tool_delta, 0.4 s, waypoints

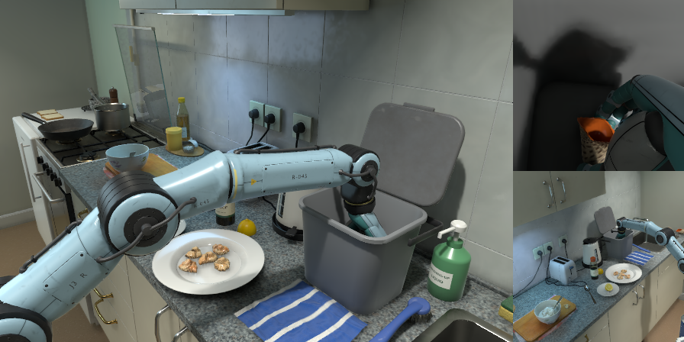R 213 551 769, -42 91 -5, 90 42 12, 52, tips 18 19 148, 25 89 149, 5 88 149, -15 82 145, -33 104 130. Camera 599, 0 38 93, 100 0 0

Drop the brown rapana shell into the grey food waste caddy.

R500502505500500500485t500508499i500495499m500497499r500500500l500500500
